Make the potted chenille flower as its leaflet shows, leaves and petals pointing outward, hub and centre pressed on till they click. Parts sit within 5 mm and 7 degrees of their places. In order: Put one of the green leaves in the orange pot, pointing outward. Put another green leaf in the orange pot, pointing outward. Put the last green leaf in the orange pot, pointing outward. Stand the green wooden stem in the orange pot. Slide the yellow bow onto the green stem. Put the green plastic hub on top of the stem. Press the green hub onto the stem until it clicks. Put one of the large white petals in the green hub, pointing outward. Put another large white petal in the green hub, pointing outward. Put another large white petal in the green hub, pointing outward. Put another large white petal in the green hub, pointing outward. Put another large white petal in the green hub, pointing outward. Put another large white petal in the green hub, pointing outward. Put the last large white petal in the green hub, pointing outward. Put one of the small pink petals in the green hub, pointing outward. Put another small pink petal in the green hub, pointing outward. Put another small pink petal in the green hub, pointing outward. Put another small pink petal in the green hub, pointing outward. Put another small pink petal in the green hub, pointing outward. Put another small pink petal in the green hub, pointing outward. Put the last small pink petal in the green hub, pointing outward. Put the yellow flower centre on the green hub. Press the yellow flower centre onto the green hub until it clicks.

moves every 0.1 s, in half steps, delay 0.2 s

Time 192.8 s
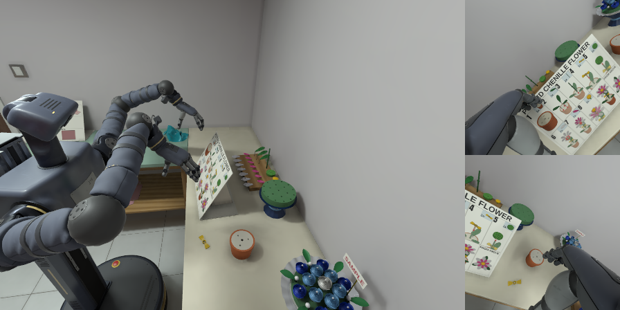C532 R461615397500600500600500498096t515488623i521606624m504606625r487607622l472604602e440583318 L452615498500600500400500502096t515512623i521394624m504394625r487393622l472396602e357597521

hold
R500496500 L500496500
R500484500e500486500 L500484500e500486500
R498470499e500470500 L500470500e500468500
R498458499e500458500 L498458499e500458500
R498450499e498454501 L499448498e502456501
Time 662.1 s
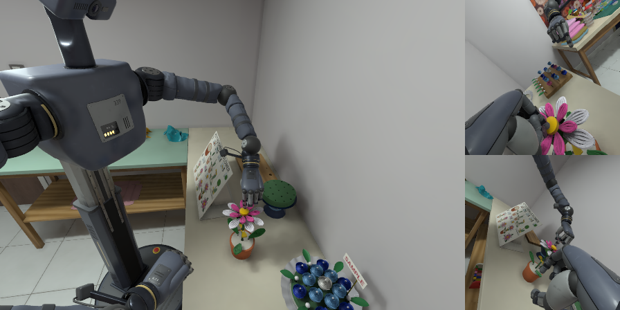C532 R471637323517591539535458583018t515524624i515570625m506544574r490540566l478539559e394561268 L520636382500598480500520598000t521456580i517454624m506457574r490460566l478462560e499569487

Li499497501
hold
Li499496501
hold
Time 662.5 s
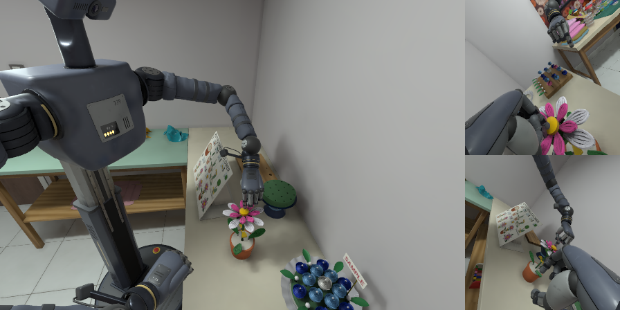C532 R471637323517591539535458583018t515524624i515570625m506544574r490540566l478539559e394561268 L520636382500598480500520598000t521456580i518454624m506457574r490460566l478462560e499569487

hold
L500520504i499496501
L500524504i499497501
L498526504
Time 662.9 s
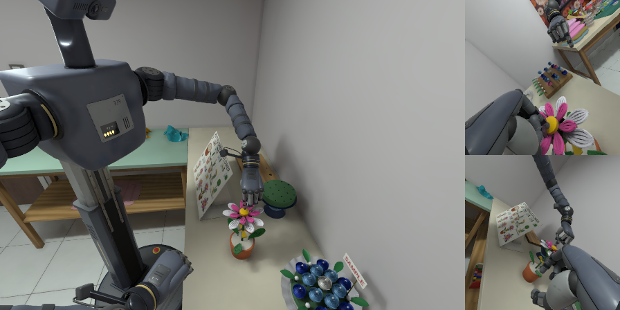C532 R471637323517591539535458583018t515524624i515570625m506544574r490540566l478539559e394561268 L520636382500598480500520598000t521456580i517453624m506457574r490460566l478462560e499569486

L498528504i499496501
Li499495501
hold
Li499494502
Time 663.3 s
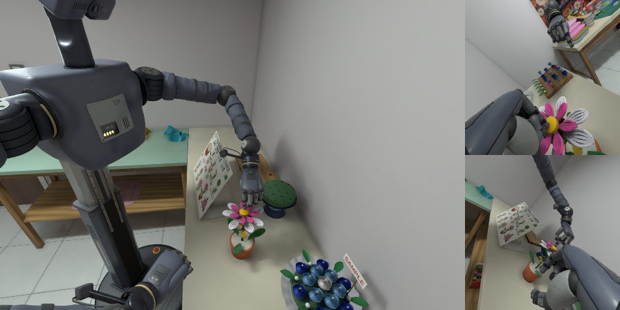C532 R471637323517591539535458583018t515524624i515570625m506544574r490540566l478539559e394561268 L520637382500598480500520598000t521456580i517453624m506457574r490460566l478462560e499569486

hold
hold
Li500498500
hold
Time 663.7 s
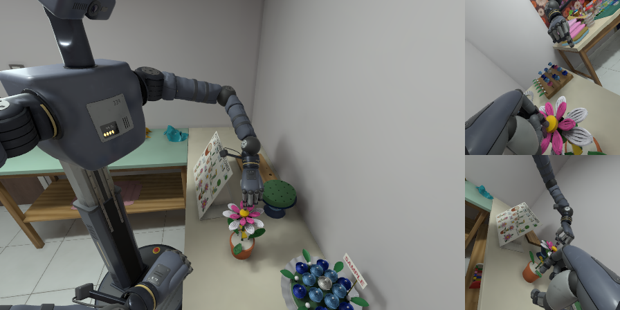C532 R471637323517591539535458583018t515524624i515570625m506544574r490540566l478539559e394561268 L520636382500598479500521598000t521456580i517449625m506457574r490460566l478462560e499569486

Li500499500
Li499496501
Li500501500
hold
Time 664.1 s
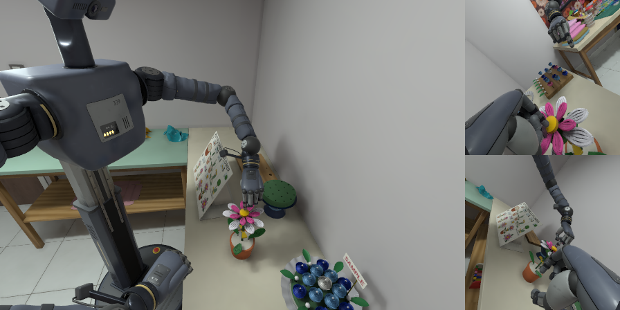C532 R471637323517591539535458583018t515524624i515570625m506544574r490540566l478539559e394561268 L520636382500598479500521598000t521456580i517450625m506457574r490460566l478462560e499569487

hold
Li500501500
Li499497501
Li499498501
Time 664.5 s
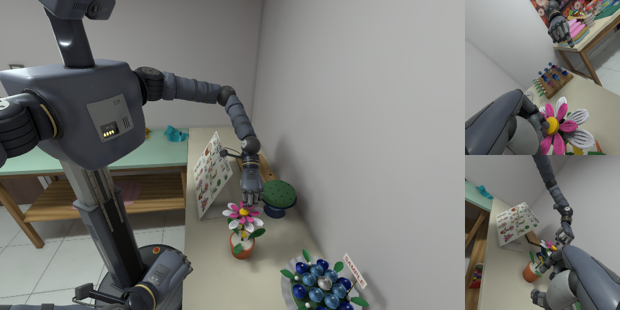C532 R471637323517591539535458583018t515524624i515570625m506544574r490540566l478539559e394561268 L520636382500598479500521598000t521456580i517454624m506457574r490460566l478462560e499569487

Li499496501
L504506500500500500500
L502514502502500500500
L500518504504500502500i499496501
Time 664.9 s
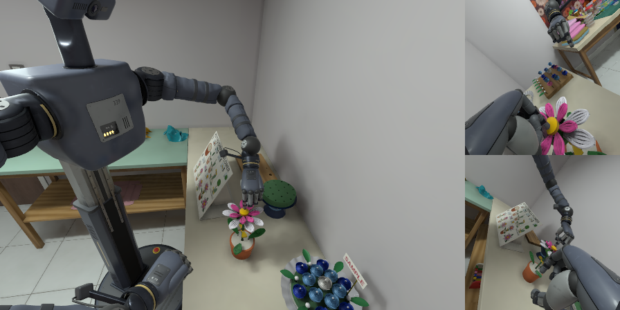C532 R471637323517591539535458583018t515524624i515570625m506544574r490540566l478539559e394561268 L520637382500598480500520598000t521456580i517454624m506457574r490460566l478462560e499569486

L497514506504502502500
L496506504
L500498502
L508484499i499496501
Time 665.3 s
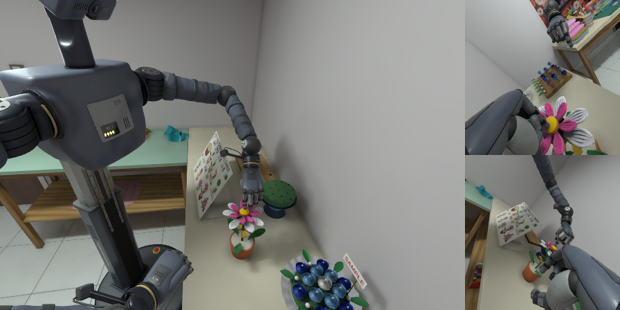C532 R471637323517591539535458583018t515524624i515570625m506544574r490540566l478539559e394561268 L520637382500598480500520598000t521456580i517453624m506457574r490460566l478462560e499569487

L518466496502500500500
L525458493i500498501
L529462491502500500500
L527472491i500499500
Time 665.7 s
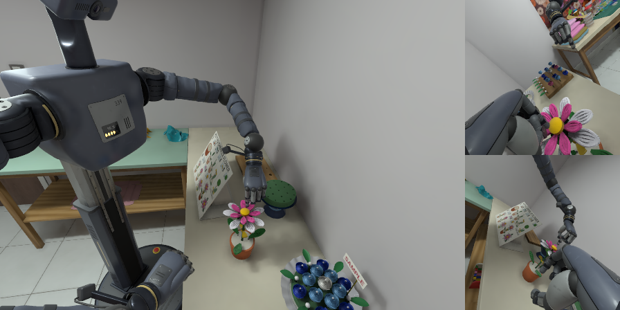C532 R472637323516591539535458583018t515524624i515570625m506544574r490540566l478539559e394561268 L522632382500598482500518598000t521456580i517453624m506457574r490460566l478462560e499568487

L516486494
hold
Li500501500
Li500502499
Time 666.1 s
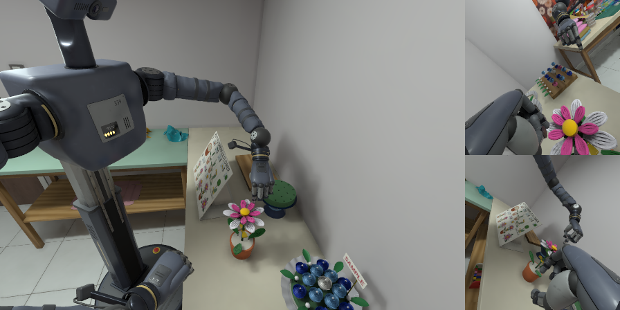C532 R471637323516591539535458583018t515524624i515570625m506544574r490540566l478539559e394561268 L527627381500598482500518598000t521456580i517452624m506457574r490460566l478462560e501566484

Li500501500
Li500499500
L507502493i500499500
L517502486e508498481
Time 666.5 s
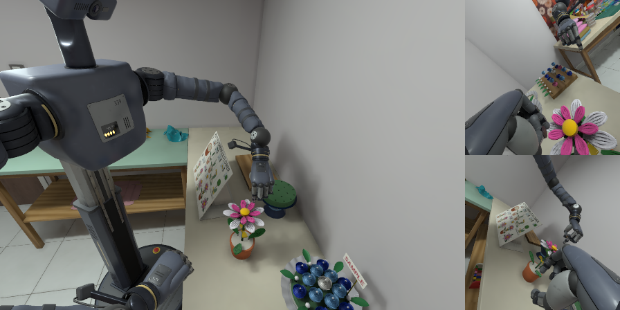C532 R471637323516591539535458583018t515524624i515570625m506544574r490540566l478539559e394561268 L527627381500598482500518598000t521456580i517453624m506457574r490460566l478462560e501566484

L524514479498498500500
L527528473
L520542480
L509546489
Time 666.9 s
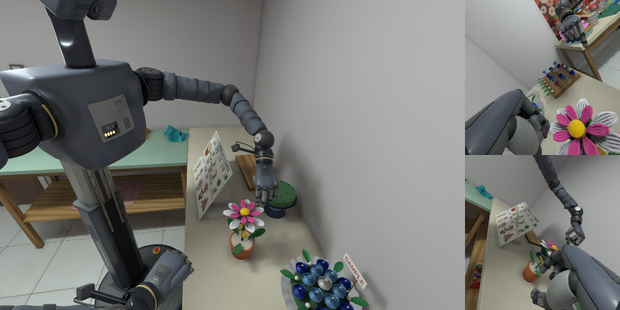C532 R471637323516591539535458583018t515524624i515570625m506544574r490540566l478539559e394561268 L531629377500598482500518598000t521456580i518455624m506457574r490460566l478462560e502566481

L502542496
L500530496
L500516500
L500506504
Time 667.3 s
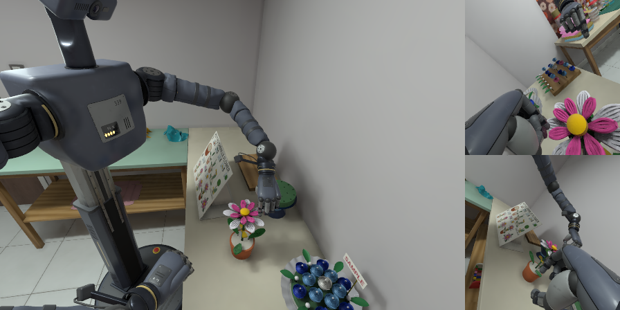C532 R471637323516591539535458583018t515524624i515570625m506544574r490540566l478539559e394561268 L533638375500598481500519598000t521456580i518455624m506457574r490460566l478462560e502573476

L501502508
L501500508
hold
hold
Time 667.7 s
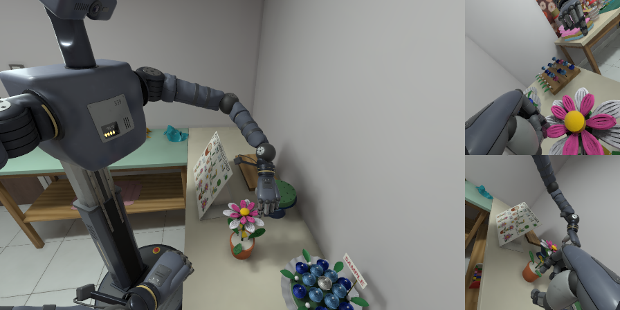C532 R471637323516591539535458583018t515524624i515570625m506544574r490540566l478539559e394561268 L533640375500598481500519598000t521456580i518455624m506457574r490460566l478462560e502574476

L500500498
L499500494
L498490496
L498480502
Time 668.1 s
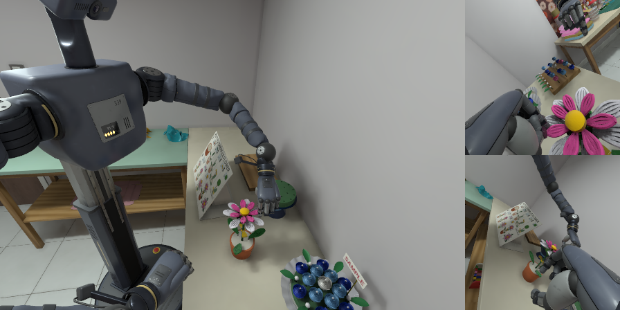C532 R471637323516591539535458583018t515524624i515570625m506544574r490540566l478539559e394561268 L533639376500598481500519598000t521456580i518455624m506457574r490460566l478462560e501574476

L501474506e503480508
L500474504e503480508
L500482502
L500494502
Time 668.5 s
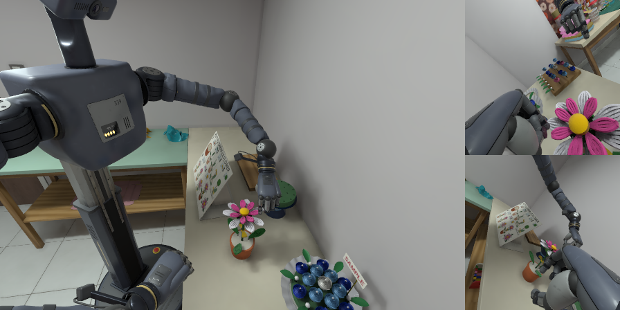C532 R471637323516591539535458583018t515524624i515570625m506544574r490540566l478539559e394561268 L533635376500598481500519598000t521456580i518455624m506457574r490460566l478462560e502572477

hold
hold
L499494492
L498490480
L498500464
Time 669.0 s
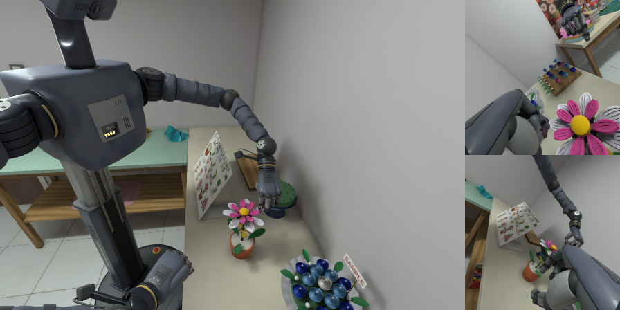C532 R471637323516591539535458583018t515524624i515570625m506544574r490540566l478539559e394561268 L533634376500598481500519598000t521456580i518455624m506457574r490460566l478462560e502570477

L499516454
L500534462
L500546478
L499542492
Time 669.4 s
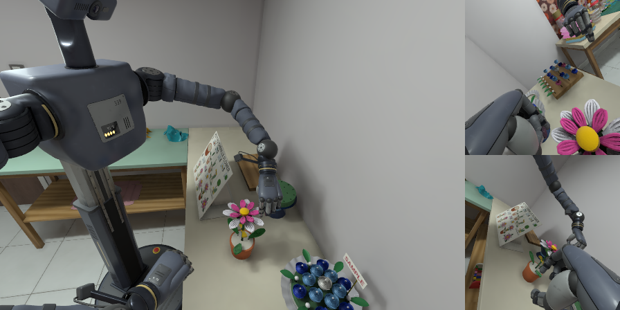C532 R471637323516591539535458583018t515524624i515570625m506544574r490540566l478539559e394561268 L533633371500598481500519598000t521456580i518455624m506457574r490460566l478462560e504571471

L500528498
L504512502e500504496
L507504505e500500500
L507500507e499496506
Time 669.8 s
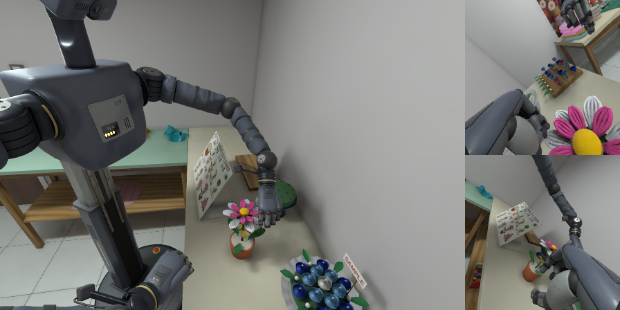C532 R471637323516591539535458583018t515524624i515570625m506544574r490540566l478539559e394561268 L533643366500598482500518598000t521456580i518455624m506457574r490460566l478462560e503577467

L507500509
hold
hold
L498500498
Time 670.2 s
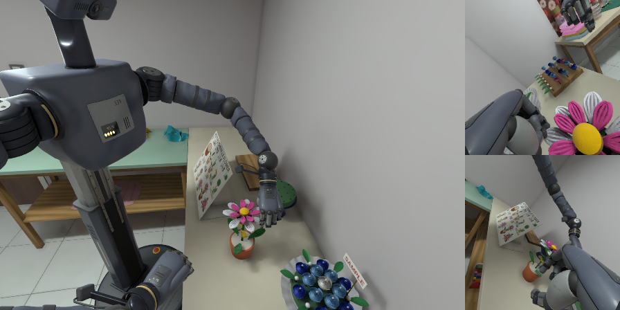C532 R471637323516591539535458583018t515524624i515570625m506544574r490540566l478539559e394561268 L534643367500598481500519598000t521456580i518455624m506457574r490460566l478462560e503576467

L495498494
L496488496
L498478502
L499474506
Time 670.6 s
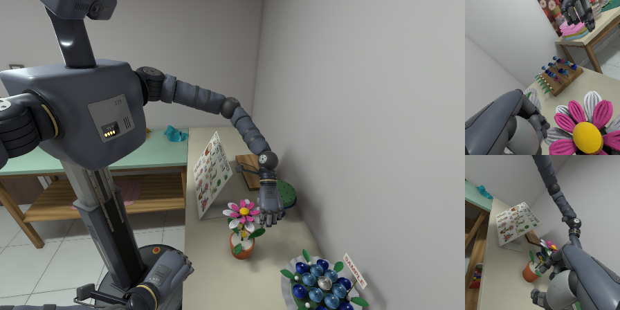C532 R471637323516591539535458583018t515524624i515570625m506544574r490540566l478539559e394561268 L534643367500598481500519598000t521456580i518455624m506457574r490460566l478462560e503576467

L499474506
L498484504
hold
hold
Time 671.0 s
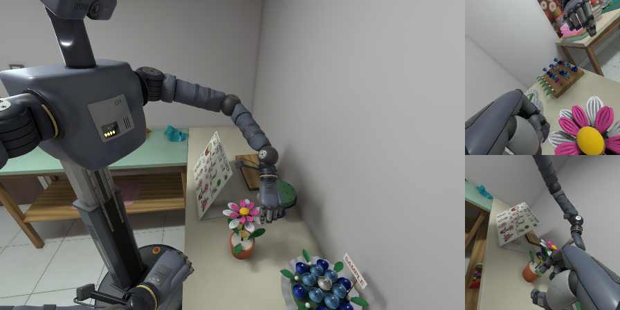C532 R471637323516591539535458583018t515524624i515570625m506544574r490540566l478539559e394561268 L534638368500598481500519598000t521456580i518455624m506457574r490460566l478462560e503573469

L496490500
L488480501
L470482501
L454492499498500500500
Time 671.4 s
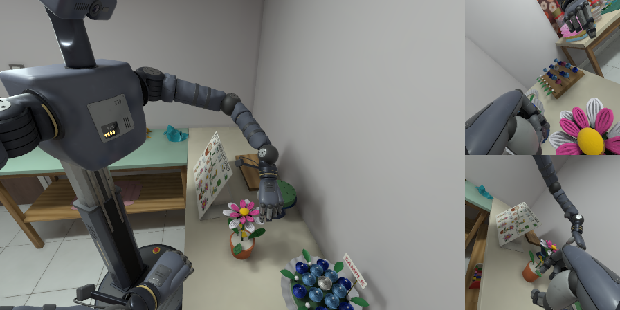C532 R471637323516591539535458583018t515524624i515570625m506544574r490540566l478539559e394561268 L533637368500598481500519598000t521456580i518455624m506457574r490460566l478462560e504573470

L453506495e501486510
L463518494e502494500
L479524494
L493524495
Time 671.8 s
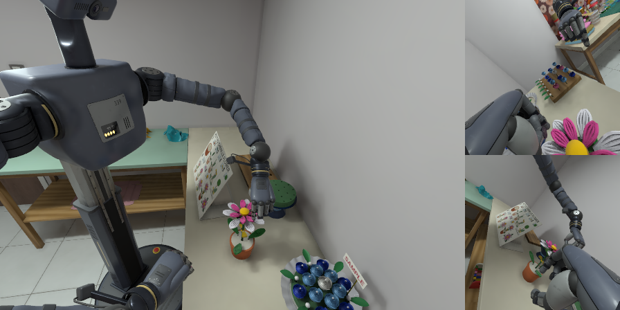C532 R471637323516591539535458583018t515524624i515570625m506544574r490540566l478539559e394561268 L525635368500598481500519598000t521456580i518455624m506457574r490460566l478462560e504569473

L504516500
L506504503
L507498505
L506500503
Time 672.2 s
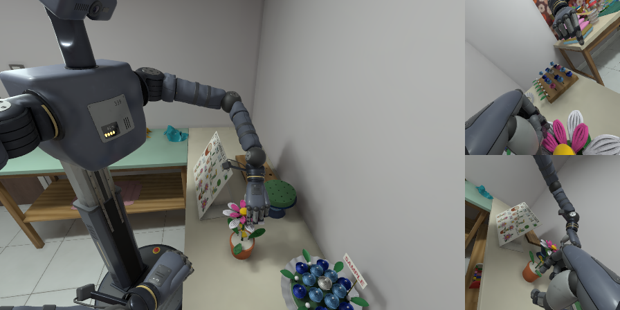C532 R471637323516591539535458583018t515524624i515570625m506544574r490540566l478539559e394561268 L523639367500598481500519598000t521456580i518455624m506457574r490460566l478462560e503571472

hold
hold
L496500498
L494496499
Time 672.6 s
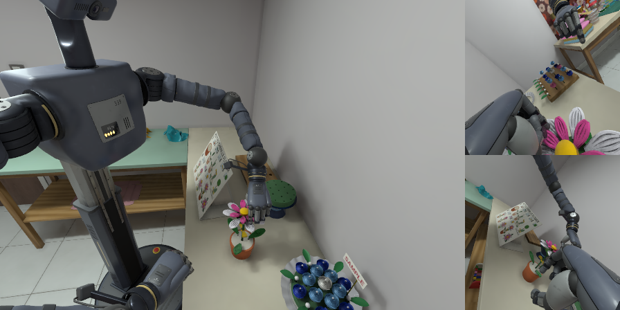C532 R471637323516591539535458583018t515524624i515570625m506544574r490540566l478539559e394561268 L524639368500598481500519598000t521456580i518455624m506457574r490460566l478462560e503572472

L496486500
L498478504
L499474506
L499476506
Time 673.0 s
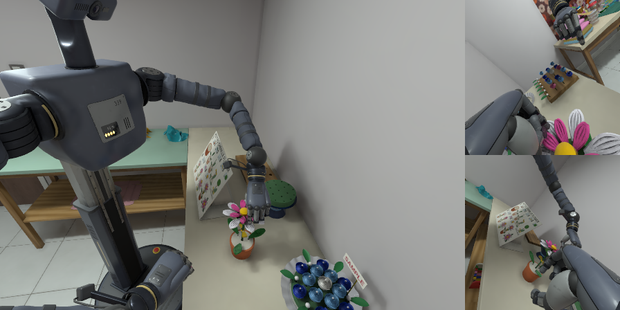C532 R471637323516591539535458583018t515524624i515570625m506544574r490540566l478539559e394561268 L523638367500598480500519598000t521456580i518455624m506457574r490460566l478462560e503571472

L500484502
L500494500
hold
hold
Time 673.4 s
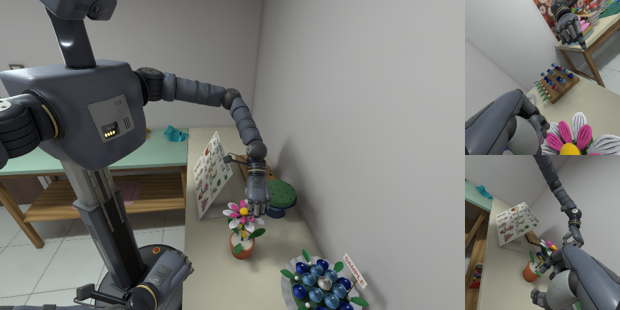C532 R471637323516591539535458583018t515524624i515570625m506544574r490540566l478539559e394561268 L523634368500598481500519598000t521456580i518455624m506457574r490460566l478462560e504568474

L504494498506500501500
L509490493513500505500
L516492484521500508500
L522500478527502511500
